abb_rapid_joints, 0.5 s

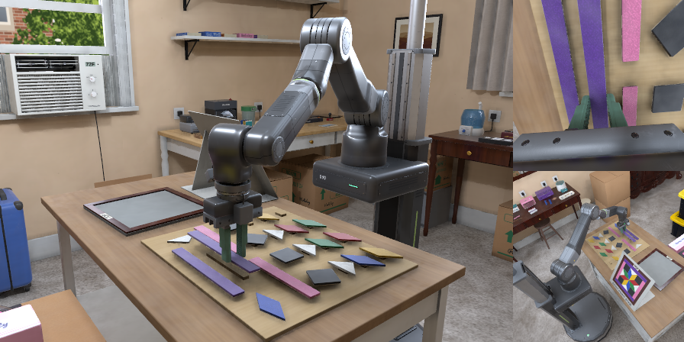R joints -24 71 44 0 65 113, 723 221 52, -1 0 -100, -100 -1 1, 25. Torso joints 534. Base. Camera 1174 888 428, -59 -77 -25, -80 60 0
MoveAbsJ [-23.7,70.7,44.2,0.0,65.3,113.1], vmax, fine, tool0;
g_MoveTo 25.3;
Set_torso [533.7];
Set_base [0.0,0.0,0.0];

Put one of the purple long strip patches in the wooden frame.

MoveAbsJ [-14.0,68.3,46.1,0.1,65.9,102.2], vmax, fine, tool0;
g_MoveTo 19.4;
Set_base [0.0,0.1,0.0];
